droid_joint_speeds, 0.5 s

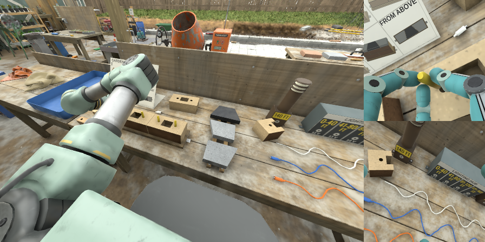R joints 114 80 -80 119 -130 92 -77, 505 -420 1186, 79 0 -62, 0 -100 0, 142, tips 0 -82 147, 71 41 147, -71 41 147. L joints 100 6 109 114 93 121 103, 497 522 966, 81 0 -59, -1 -100 -1, 11, tips 0 16 147, 10 -7 143, -9 -7 142. Torso joints 331. Base. Head 21 44. Camera 101 28 1368, 66 25 -70, 35 -94 0

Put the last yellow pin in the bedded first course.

[0.01, -0.01, 0.00, -0.01, 0.00, 0.02, -0.01, 0.00, 0.000, 0.000, 0.000, 0.000, 0.000, 0.000, 0.000, 0.000, 0.000, -0.10, 0.01, 0.08, -0.04, 0.13, -0.07, -0.02, 1.00, 0.000, 0.000, 0.000, 0.000, 0.000, 0.000, 0.000, 0.000, 0.000, -0.007, 0.000, 0.000, 0.000, 0.00, 0.00]
